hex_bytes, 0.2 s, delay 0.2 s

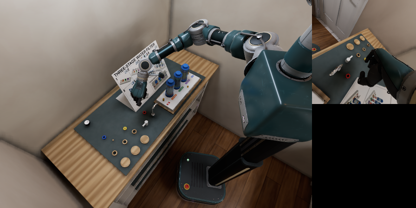R -84 788 559, 1 100 -1, -37 -1 -93, 19, tips 17 23 106, 17 71 107, 6 44 74, -10 40 66, -21 39 60. Base. Camera 954, 0 82 57, 100 0 0

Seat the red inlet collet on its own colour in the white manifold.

8007F48048027F9801CC8800800800800800800800800800800800800800800800800800800
